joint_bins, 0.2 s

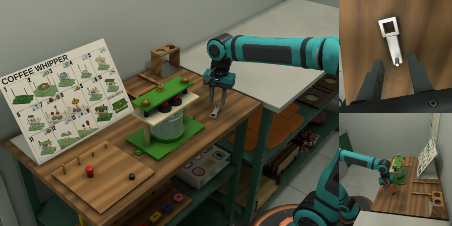R joints -11 -11 116 0 75 69, 528 91 51, 0 0 -100, 85 53 0, 34. Base. Camera -349 951 847, 66 -48 -58, -58 -81 0

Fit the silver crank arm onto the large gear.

128 129 132 128 123 128 79 128 128 128
